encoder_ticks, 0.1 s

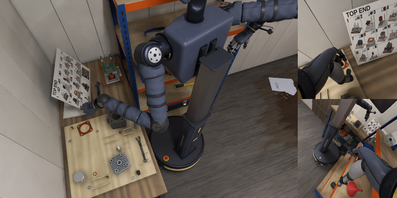R joints 72 143 -118 115 123 -70 -132, 17 -466 243, 0 0 -100, 13 99 0, 96, tips 15 -12 123, 21 106 124, 4 106 125, -13 107 122, -28 104 102. L joints -36 12 41 120 20 -54 51, 291 519 148, 37 -15 -92, -38 -92 -1, 17, tips 17 -24 107, 17 -69 108, 6 -44 74, -10 -40 66, -22 -39 60. Torso joints 932. Base. Camera -422 566 1135, 46 -31 -83, -60 -80 -4
2869,3675,707,3361,3452,1253,548,96,15,-12,123,21,106,124,4,106,125,-13,107,122,-28,104,102,1643,2182,2515,3412,2277,1431,2626,17,17,-24,107,17,-69,108,6,-44,74,-10,-40,66,-22,-39,60,932,0,0,2048

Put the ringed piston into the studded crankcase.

2869,3676,706,3361,3452,1253,548,96,15,-12,123,21,106,124,4,106,125,-13,107,122,-28,104,102,1601,2177,2533,3394,2249,1474,2743,17,17,-24,107,17,-69,108,6,-44,74,-10,-40,66,-21,-40,59,932,0,0,2048
